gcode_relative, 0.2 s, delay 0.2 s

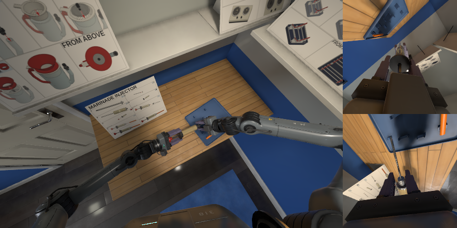R 390 -205 161, 32 46 -83, -88 -19 -44, 30. L 347 -73 184, 30 -94 -18, 64 6 76, 52. Base. Head -9 69. Camera 215 -8 873, 36 -5 -93, -15 -99 0

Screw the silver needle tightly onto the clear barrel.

T1 G91 G1 X-0.2 Y0.8 Z-0.4 A0.0 B0.0 C0.0 S10.4
T2 G91 G1 X0.0 Y0.0 Z0.0 A0.0 B0.0 C0.0 S42.5
